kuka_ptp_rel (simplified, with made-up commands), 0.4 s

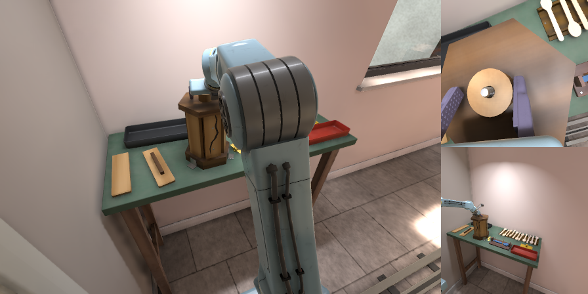R joints -16 17 -27 89 2 36 166, 664 -56 1303, 70 -11 -71, -16 -99 0, 66. Torso joints 593. Base. Head -21 38. Camera 21 154 1593, 74 -28 -61, -35 -94 0

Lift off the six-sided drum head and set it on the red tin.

PTP_REL {A1 -0.06, A2 0.04, A3 0.00, A4 -0.03, A5 0.01, A6 -0.02, A7 0.07}
GRIP(13.0)
